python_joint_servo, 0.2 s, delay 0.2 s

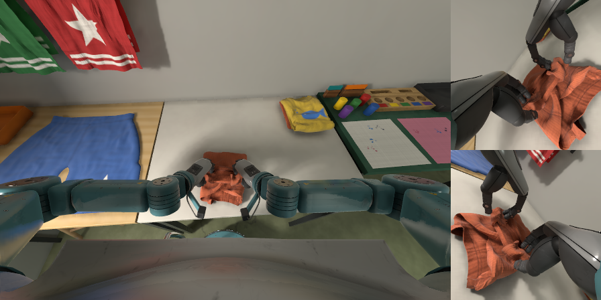R joints 47 38 -89 133 -4 -77 71, 351 -55 832, 16 7 -98, 89 42 17, 31, tips 15 24 124, 21 70 125, 4 70 125. L joints 47 41 -89 134 -4 -75 71, 356 67 831, 16 -7 -98, -89 41 -18, 30, tips 15 -24 124, 21 -69 125, 4 -67 125. Torso joints 304. Base. Head 0 57. Camera 139 0 1345, 54 0 -84, 0 -100 0
right.servo_j([0.823, 0.672, -1.560, 2.330, -0.065, -1.343, 1.237])
right.gripper.move(0.031)
right.move_thumb(0.015, 0.024, 0.124)
right.move_index(0.021, 0.070, 0.125)
right.move_middle(0.004, 0.070, 0.125)
left.servo_j([0.818, 0.714, -1.547, 2.336, -0.066, -1.314, 1.243])
left.gripper.move(0.030)
left.move_thumb(0.015, -0.024, 0.124)
left.move_index(0.021, -0.069, 0.125)
left.move_middle(0.004, -0.067, 0.125)
torso.move(0.304)
base.move(0.000, 0.000, 0.000)
head.move(0.000, 1.000)

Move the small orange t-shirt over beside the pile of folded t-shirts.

right.servo_j([0.823, 0.673, -1.556, 2.361, -0.061, -1.373, 1.232])
right.gripper.move(0.030)
left.servo_j([0.821, 0.713, -1.541, 2.367, -0.057, -1.345, 1.237])
left.gripper.move(0.031)
left.move_middle(0.004, -0.069, 0.126)
base.move(0.000, 0.000, -0.001)
head.move(-0.003, 1.000)
